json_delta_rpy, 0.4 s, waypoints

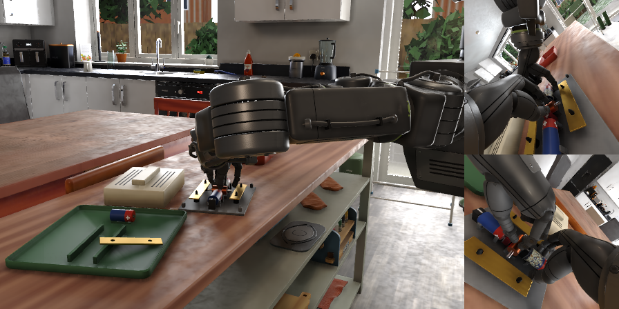R 535 149 26, 0 0 -100, 87 49 0, 36, tips 13 15 105, 20 63 105, 5 63 105, -8 34 56, -18 33 50. L 506 197 40, 23 -26 -94, -60 72 -35, 2, tips 13 -33 104, 20 -48 106, 5 -48 104, -9 -34 56, -18 -33 50. Camera -144 932 346, 62 -75 -23, -76 -64 1

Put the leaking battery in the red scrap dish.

{"right": {"position": {"x": 0.6, "y": 0.3, "z": -0.6}, "rotation": {"roll": 0.0, "pitch": 0.1, "yaw": 0.0}, "grip": 0.30, "thumb": {"thumb_x": 0.0, "thumb_y": 6.0, "thumb_z": 0.0}, "index": {"index_x": 0.0, "index_y": -5.0, "index_z": 0.0}, "middle": {"middle_x": 0.0, "middle_y": -5.0, "middle_z": 0.0}, "ring": {"ring_x": 0.0, "ring_y": 0.0, "ring_z": 0.1}, "little": {"little_x": 0.1, "little_y": 0.0, "little_z": 0.1}}, "left": {"position": {"x": -0.3, "y": 0.8, "z": -6.4}, "rotation": {"roll": 0.3, "pitch": 0.6, "yaw": -0.5}, "grip": 0.08, "thumb": {"thumb_x": -1.0, "thumb_y": 5.0, "thumb_z": 1.0}, "index": {"index_x": 0.2, "index_y": -0.5, "index_z": 0.0}, "middle": {"middle_x": 0.1, "middle_y": 0.4, "middle_z": 1.2}, "ring": {"ring_x": -0.1, "ring_y": -0.1, "ring_z": -0.1}, "little": {"little_x": 0.2, "little_y": 0.0, "little_z": 0.0}}}
